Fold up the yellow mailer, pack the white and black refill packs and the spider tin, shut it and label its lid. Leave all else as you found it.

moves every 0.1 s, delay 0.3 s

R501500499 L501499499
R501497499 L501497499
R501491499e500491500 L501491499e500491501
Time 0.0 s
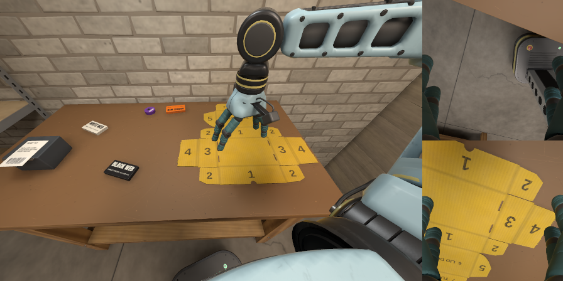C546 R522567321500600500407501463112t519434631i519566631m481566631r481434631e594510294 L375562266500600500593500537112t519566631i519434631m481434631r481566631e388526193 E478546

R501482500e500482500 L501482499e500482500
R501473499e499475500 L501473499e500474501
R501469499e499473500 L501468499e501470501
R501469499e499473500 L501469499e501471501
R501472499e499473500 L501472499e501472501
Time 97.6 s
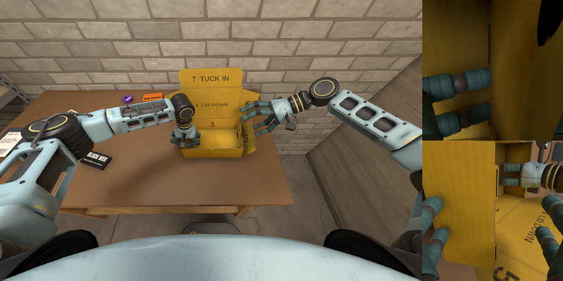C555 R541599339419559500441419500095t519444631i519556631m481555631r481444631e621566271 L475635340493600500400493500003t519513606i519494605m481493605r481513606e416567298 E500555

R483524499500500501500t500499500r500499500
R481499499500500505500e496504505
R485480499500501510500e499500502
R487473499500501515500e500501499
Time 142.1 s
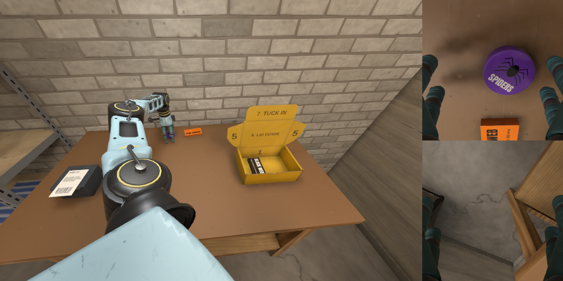C541 R586604237500600500442500582112t519434631i519566631m481566631r481434631e607564165 L440632416500600501477499597106t519561631i519439631m481439631r481561631e439558341 E555541

hold
Lt500495500i500505500m500505500r500495500
hold
Lt500496500r500495500
Lt500496500i500504500m500504500r500495500
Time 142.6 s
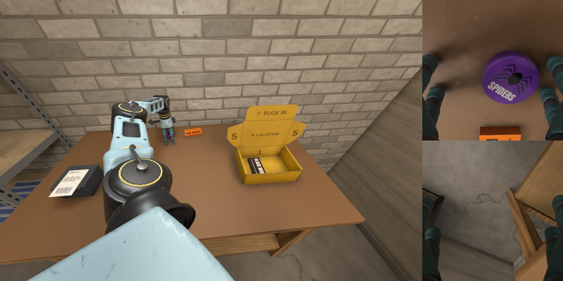C541 R586604237500600500442500582112t519434631i519566631m481566631r481434631e607564165 L440634416500600502477498597106t519561631i519439631m481439631r481561631e440559341 E555541

Lt500496500i500504500m500504500r500495500
Lt500496500i500504500m500504500r500495500
Lt500496500i500504500m500504500r500495500
Lt500496500i500504500m500504500r500495500
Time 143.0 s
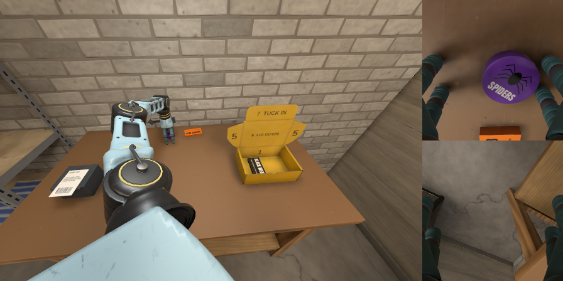C541 R586604237500600500442500582112t519434631i519566631m481566631r481434631e607564165 L440634416500600502477498597095t519555631i519444631m481444631r481555631e440559341 E555541

Lt500496500i500504500m500504500r500495500
Lt500496500i500504500m500504500r500495500
Lt500496500i500504500m500504500r500495500
Lt500495500i500505500m500504500r500495500
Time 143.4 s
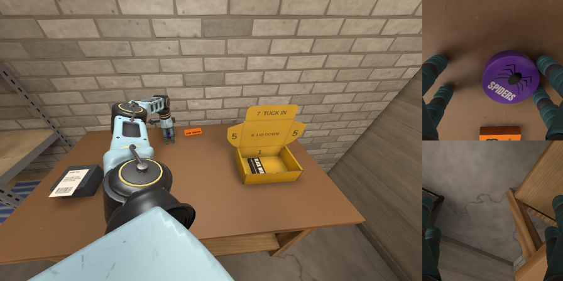C541 R586604237500600500442500582112t519434631i519566631m481566631r481434631e607564165 L440634416500600502477498597085t519550631i519448631m481449631r481549631e440559341 E555541

Lt500495500i500505500m500505500r500495500
Lt500495500i500505500m500505500r500495500
Lt500495500i500505500m500505500r500495500
Lt500495500i500505500m500505500r500495500
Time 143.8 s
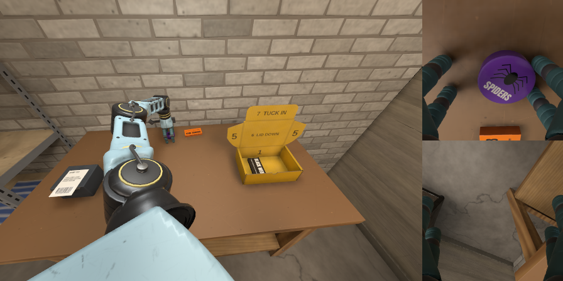C541 R586604237500600500442500582112t519434631i519566631m481566631r481434631e607564165 L440634416500600502477498597075t519545631i519453631m481453631r481544631e440559341 E555541

Lt500495500i500505500m500505500r500495500
Lt500495500i500505500m500505500r500495500
Lt500495500i500505500m500505500r500495500
Lt500495500i500505500m500505500r500495500
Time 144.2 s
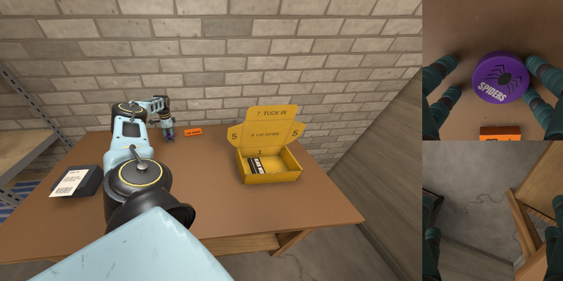C541 R586604237500600500442500582112t519434631i519566631m481566631r481434631e607564165 L440634416500600502477498597064t519539631i519459631m481458631r481539631e440559341 E555541

Lt500495500i500505500m500505500r500495500
Lt500495500i500505500m500505500r500495500
Lt500495500i500505500m500505500r500495500
Lt500495500i500505500m500505500r500495500
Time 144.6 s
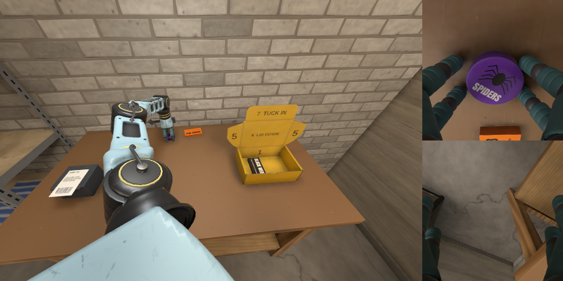C541 R586604237500600500442500582112t519434631i519566631m481566631r481434631e607564165 L440634416500600502477498597052t519533631i519464631m481464631r481533631e440559341 E555541

Lt500499500i500505500m500501500r500499500
Lt500496499i500506499m500506499r500494499
Lt500492498i500513497m500513497r500488497
Lt500488497i500518496m500519496r500482495
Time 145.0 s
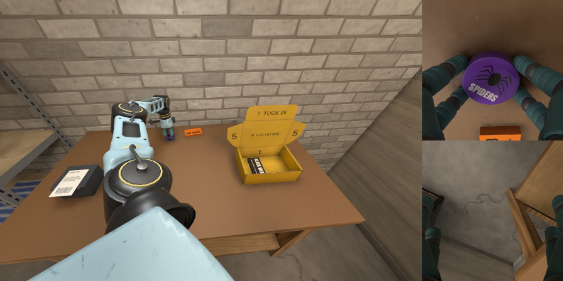C541 R586604238500600500442500582112t519434631i519566631m481566631r481434631e607564165 L440634416500600502477498597043t519528632i519469631m481468631r481529631e440559341 E555541

Lt500489497i500517496
Lm500517496
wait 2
L500482498
L501466497
L505457492
L511459485
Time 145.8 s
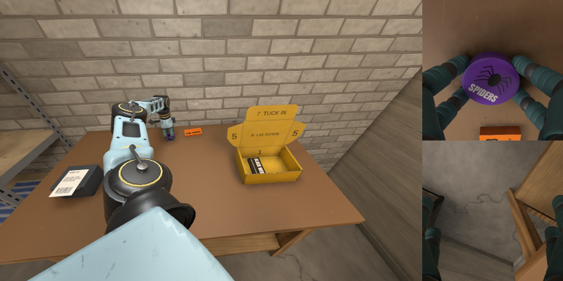C541 R586604237500600500442500582112t519434631i519566631m481566631r481434631e607564165 L440634416500600502477498597039t519526631i519470631m481470631r481527631e440559341 E555541

L523469472e471492480
L534478459500501500500e467494475
L542485449e468496473
L545487445499502500500
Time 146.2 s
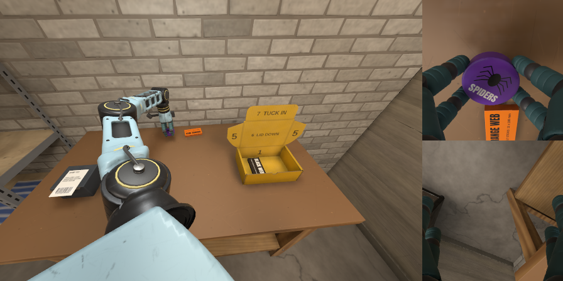C541 R586604237500600500442500582112t519434631i519566631m481566631r481434631e607564165 L442623414500600502477498597039t519526631i519470631m481470631r481527631e434556338 E555541

L546489443499502499500
L547490443499502499500
L547490443499502499500
L547490443
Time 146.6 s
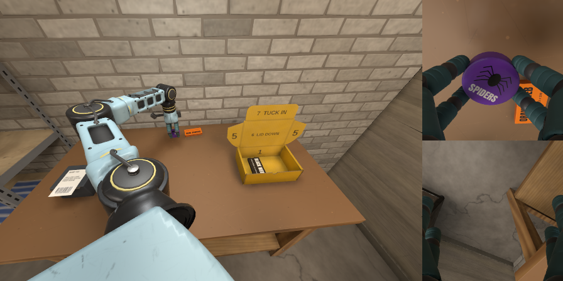C541 R586604238500600500442500582112t519434631i519566631m481566631r481434631e607564165 L455616400499600503478497597039t519526631i519470631m481470631r481527631e424553329 E555541

L547490443498502499500
L547490443e500503501
L547490443498502499500
L547490444499502500500
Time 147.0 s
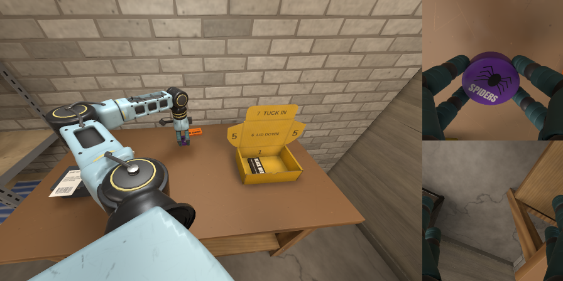C541 R586604238500600500442500582112t519434631i519566631m481566631r481434631e607564166 L471613381499600503480497598039t519526631i519470631m481470631r481527631e419552323 E555541

L547491446499502500500
L549491449499502500500
L553493459
L558494471498502499500
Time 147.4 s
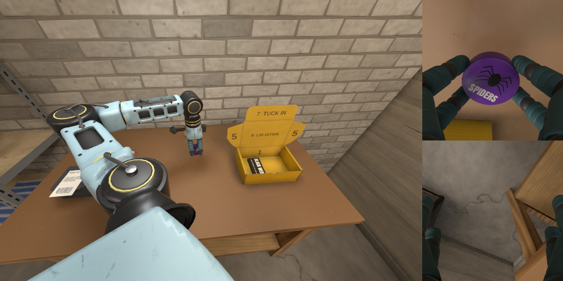C541 R586604238500600500442500582112t519434631i519566631m481566631r481434631e607564166 L487610363499600503482497598039t519526631i519470631m481470631r481527631e420552325 E555541

L563497485
L568498496499502499500
L570499502
L572499504500502499500
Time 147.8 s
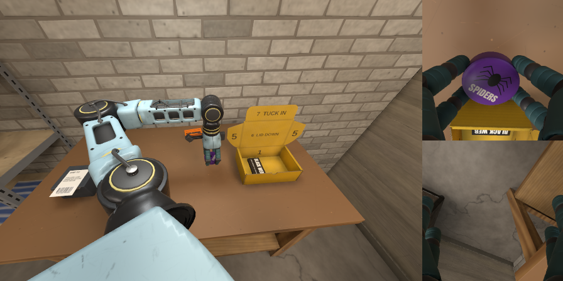C541 R586604238500600500442500582112t519434631i519566631m481566631r481434631e607564166 L505607349499600503484497599039t519526631i519470631m481470631r481527631e430554335 E555541

L572500505500502499500
L572500506e572503512
L572500506501502499500
L572499507501502499500
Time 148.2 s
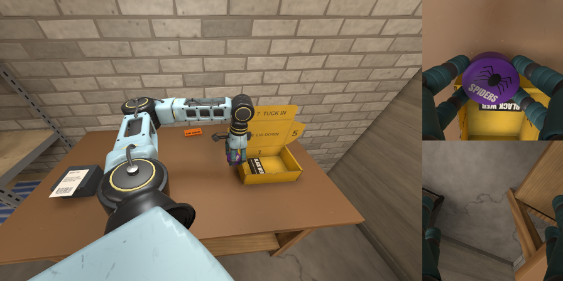C541 R586604238500600500442500582112t519434631i519566631m481566631r481434631e607564165 L528607349499600501486498599039t519526631i519470631m481470631r481527631e452557346 E555541

L571499507501502499500
L571499507501502499500
L571499507
L568499506501502499500
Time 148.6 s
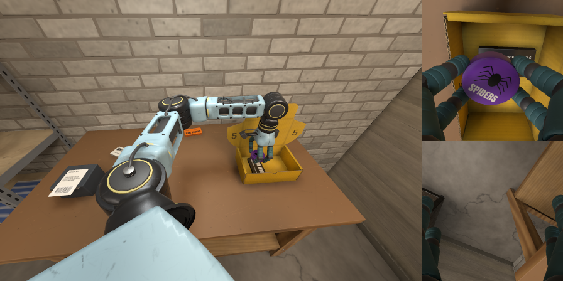C541 R586603237500600500442500582112t519434631i519566631m481566631r481434631e606563166 L553606352499600501488499599039t519526631i519470631m481470631r481527631e477557349 E555541

L547499504
L524499501
hold
hold
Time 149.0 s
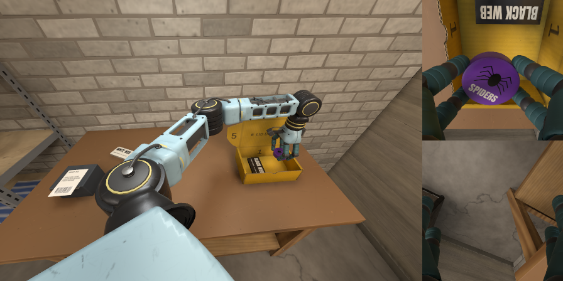C541 R586604237500600500442500582112t519434631i519566631m481566631r481434631e606563166 L577606355498600501490499600039t519526631i519470631m481470631r481527631e502557342 E555541

hold
hold
L500500499500500499500
L498502501
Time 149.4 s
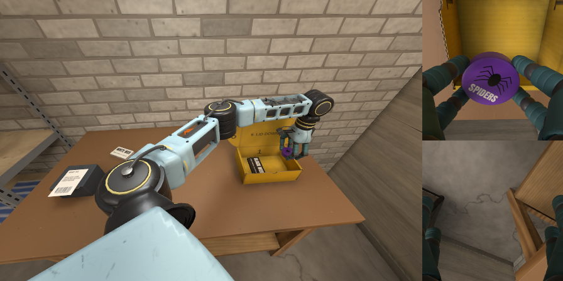C541 R586603237500600500442500582112t519434631i519566631m481566631r481434631e606563166 L584606355499600502491498600039t519526631i519470631m481470631r481527631e509556339 E555541

L493513508
L488526515
L488539515
L492545509e498517500
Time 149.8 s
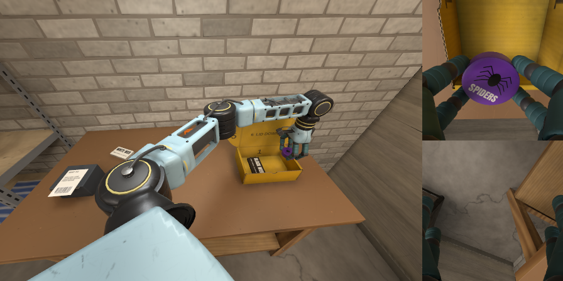C541 R586604237500600500442500582112t519434631i519566631m481566631r481434631e606563166 L584606355500600502491498600039t519526631i519470631m481470631r481527631e508557339 E555541

L496547503e501517497
L499544500e504516495
L499536499
L499525499
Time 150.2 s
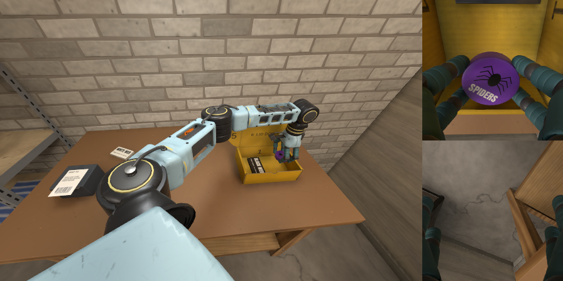C541 R586604237500600500442500582112t519434631i519566631m481566631r481434631e606563165 L581618360500600501491499600039t519526631i519470631m481470631r481527631e506562340 E555541

L498513499
L498505499
hold
hold
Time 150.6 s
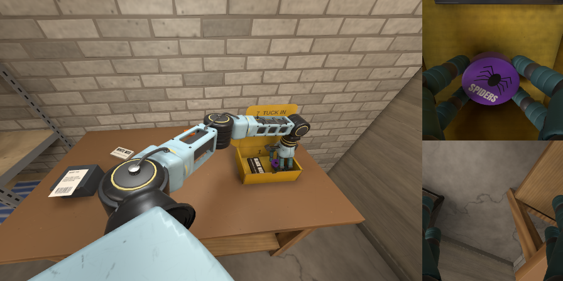C541 R586604237500600500442500582112t519434631i519566631m481566631r481434631e606564165 L581631360500600501491499600039t519526631i519470631m481470631r481527631e507567339 E555541

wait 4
L498499500
hold
hold
hold
Lt500495499i500508498m500509498r500492498
Lt500501500i500501500m500501500r500501500
Lt500502500i500498500m500498500r500502500
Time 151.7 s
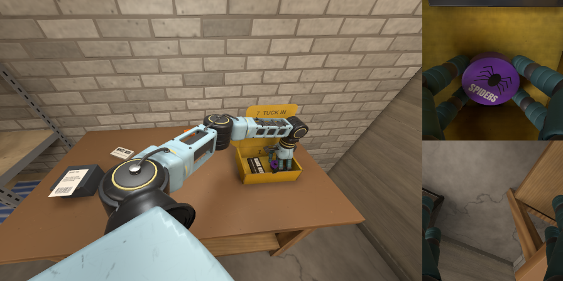C541 R586604237500600500442500582112t519434631i519566631m481566631r481434631e606564166 L580633360500600502491498600041t519527631i519469631m481469631r481528631e506568339 E555541

Lt500504500i500496500m500496500r500504500
Lt500508500i500493500m500493500r500506500
Lt500508500r500506500
Lt500505500i500498500m500499500
Lt500501500i500501500r500502500
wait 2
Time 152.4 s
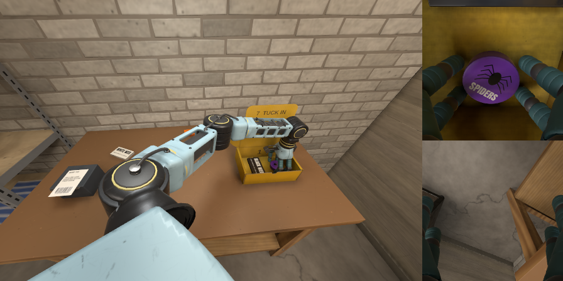C541 R586604237500600500442500582112t519434631i519566631m481566631r481434631e606564166 L580633360500600502491498600054t519534631i519464631m481463631r481534631e506568339 E555541

L499475499t500511500i500489500m500489500r500512500
L499450499
L497432499
L492432497500499501500
L475449494500492501500e478478513
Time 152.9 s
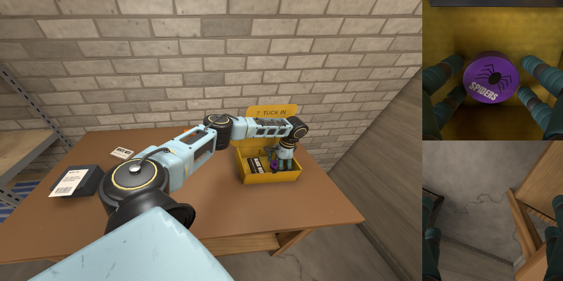C541 R586604237500600500442500582112t519434631i519566631m481566631r481434631e606564165 L580631360500600502491498600059t519538631i519462631m481462631r481537631e506567339 E555541

L456469491500485500500
L439487488499479500500
L429496487499476500500
L425499486498475501500
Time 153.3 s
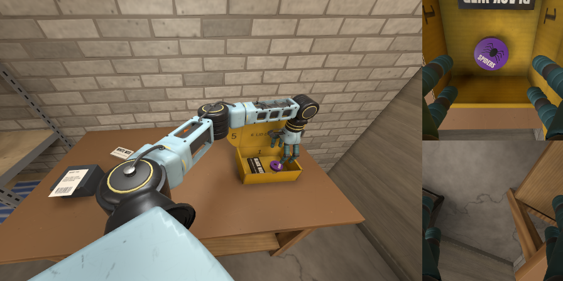C541 R586604237500600500442500582112t519434631i519566631m481566631r481434631e606564166 L578609359500600502489498599076t519546631i519454631m481453631r481547631e502558343 E555541

L425500485498475501500
L426500484498475501500
L426500484498474501500
L426500484499474501500
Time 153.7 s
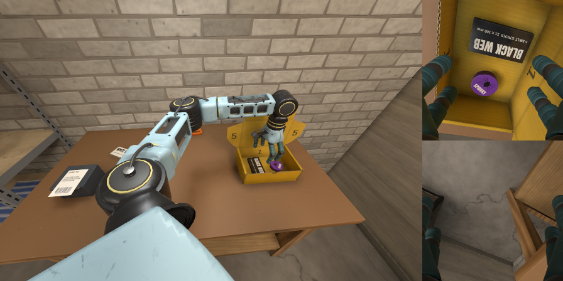C541 R586604237500600500442500582112t519434631i519566631m481566631r481434631e606563165 L556606355501600502463498593077t519546631i519453631m481453631r481547631e479558349 E555541

L425500484498474501500
L426500484498475501500
L426500485498475501500
L430500489499475501500
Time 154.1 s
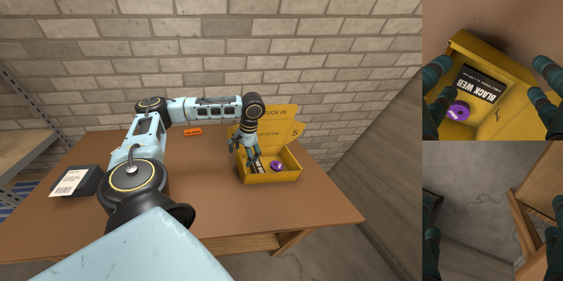C541 R586604237500600500442500582112t519434631i519566631m481566631r481434631e606564165 L531606350501600501437499578077t519546631i519453631m481453631r481547631e454557347 E555541

L435500495499475501500e445492455
L447500511499474501500e461496463
L460500528499474501500
L474500548499474501500
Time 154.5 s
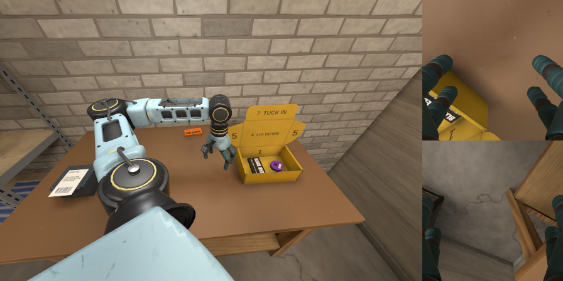C541 R586604238500600500442500582112t519434631i519566631m481566631r481434631e607564166 L507606346501600501417500556077t519546631i519453631m481453631r481547631e430553335 E555541

L483501560499475501500
L484501563500475501500
L478501557501475500500
L464502543502475500500
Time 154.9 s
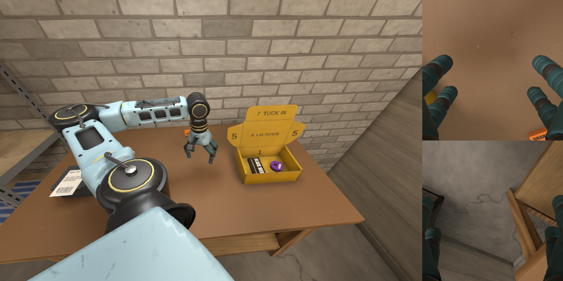C541 R586604238500600500442500582112t519434631i519566631m481566631r481434631e607564166 L492606354500600500404500528077t519546631i519453631m481453631r481547631e421552325 E555541

L450503529502475500500
L438504516501475501500e479499475
L431504508501475501500e476497468
L428505503501475501500e477497466
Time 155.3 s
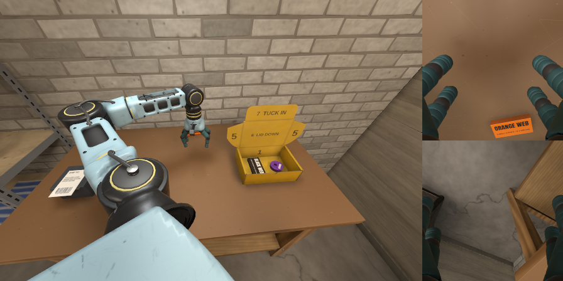C541 R586604238500600500442500582112t519434631i519566631m481566631r481434631e607564165 L484607373500600499400500499077t519546631i519453631m481453631r481547631e422552327 E555541

L426506502501475501500e480496467
L426505502500475501500
L426505502500475500500
L427505502500475500500
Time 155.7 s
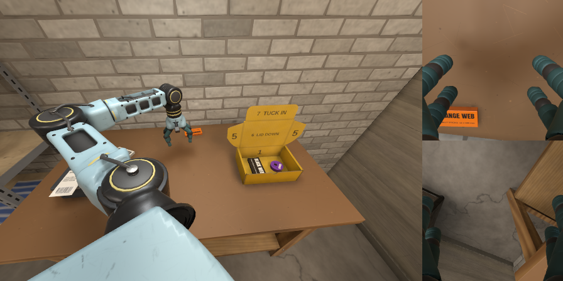C541 R586604238500600500442500582112t519434631i519566631m481566631r481434631e607564166 L462609378500600500405500469077t519546631i519453631m481453631r481547631e415551317 E555541

L426506501500475501500
L426505502500475501500
L426505502500475501500e497504492
L427505502501475501500
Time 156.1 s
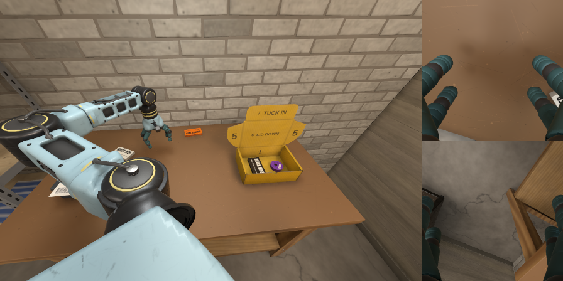C541 R586604238500600500442500582112t519434631i519566631m481566631r481434631e607564166 L436611379501600499418500442077t519546631i519453631m481453631r481547631e410550308 E555541

L427505502501475501500
L427505502501475501500
L431505502500477501500
L452503501500484502500
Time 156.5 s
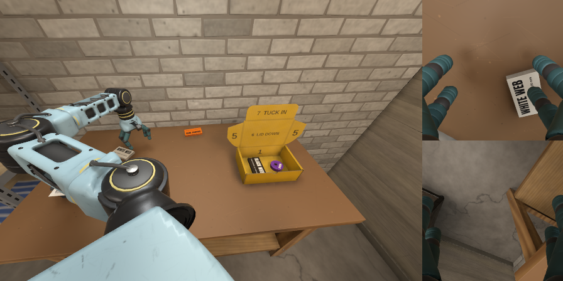C541 R586603238500600500442500582112t519434631i519566631m481566631r481434631e607563166 L411613380501600499439500421077t519546631i519453631m481453631r481547631e409550304 E555541

L475501500
hold
hold
hold
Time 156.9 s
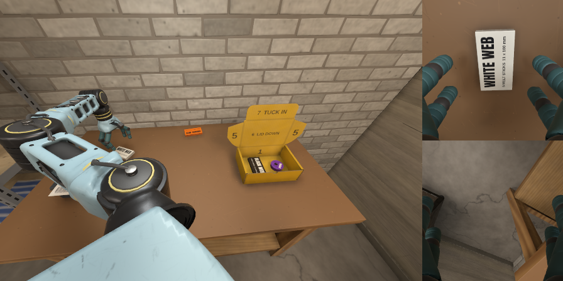C541 R586603238500600500442500582112t519434631i519566631m481566631r481434631e607563166 L388614381501600500463500407077t519546631i519453631m481453631r481547631e410552308 E555541

hold
hold
hold
L501499499
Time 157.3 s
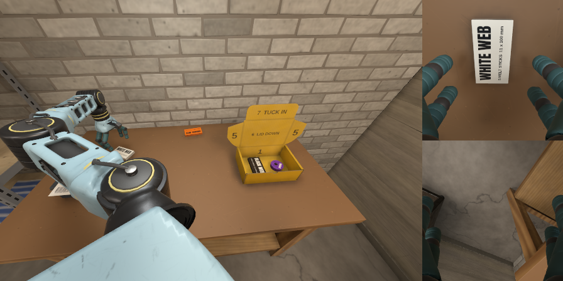C541 R586603238500600500442500582112t519434631i519566631m481566631r481434631e607563166 L386614381500600500465500406077t519546631i519453631m481453631r481547631e410552309 E555541

hold
L501499499
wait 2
L499516499t500497500i500505500m500505500r500495500
L498531499t500488500i500517500m500517500r500483500
L498539500t500495500i500507500m500507500r500492500
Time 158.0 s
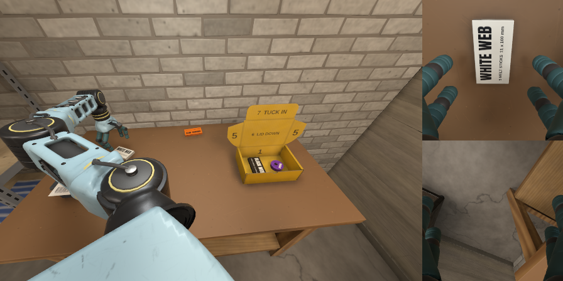C541 R586603238500600500442500582112t519434631i519566631m481566631r481434631e607563166 L386614381500600500465500406077t519546631i519453631m481453631r481547631e410552309 E555541

L499536500t500501500i500498500m500498500r500502500
L500531499
L501527498
L500518498
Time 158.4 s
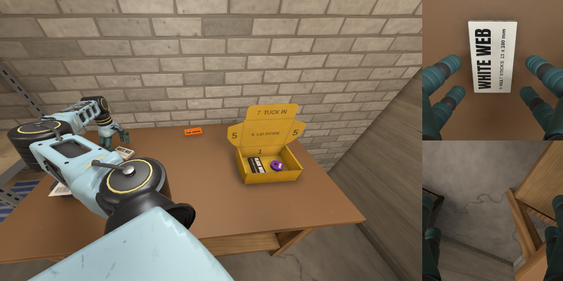C541 R586603238500600500442500582112t519434631i519566631m481566631r481434631e607563166 L385623381500600500465500406059t519539631i519463631m481463631r481537631e411555310 E555541

hold
hold
hold
hold
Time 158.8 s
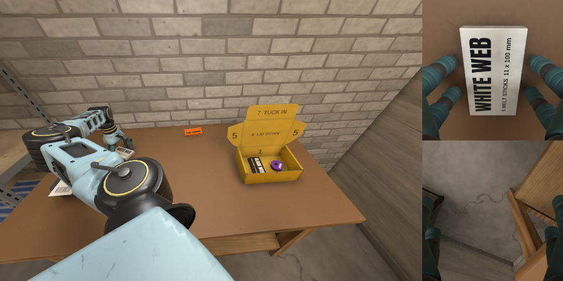C541 R586603238500600500442500582112t519434631i519566631m481566631r481434631e607563166 L386633381500600500465500406070t519543631i519457631m481457631r481543631e412559312 E555541

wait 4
L500499498t500495500i500504500m500504500r500495500
hold
Lt500495500i500504500m500504500
Lt500495500i500505500m500505500r500495500
Lt500495500i500505500r500495500
Lt500495500i500505500m500505500r500495500
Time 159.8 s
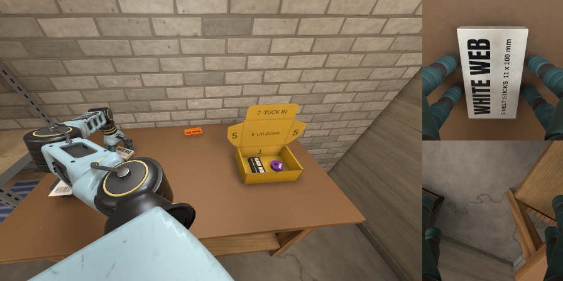C541 R586603238500600500442500582112t519434631i519566631m481566631r481434631e607563166 L385633381500600500465500406065t519540631i519459631m481459631r481540631e412559312 E555541

Lt500495500i500505500m500505500r500495500
Lt499500500i500500499m500500499r500495500
Lt500497499i500505499m500505499
Lt500494499i500511499m500511499r500491499
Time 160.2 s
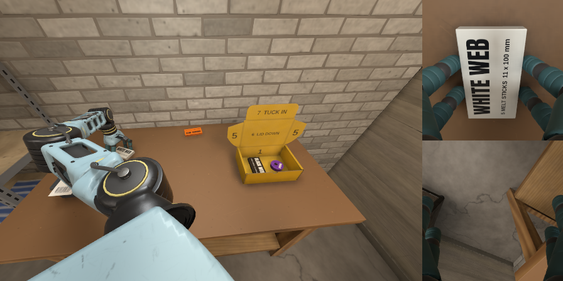C541 R586603238500600500442500582112t519434631i519566631m481566631r481434631e607563166 L385633381500600500465500406055t519534631i519463631m481463631r481535631e412559312 E555541

Lt500491498i500516498m500516498r500487497
hold
Lt500491499i500513498m500513498
hold
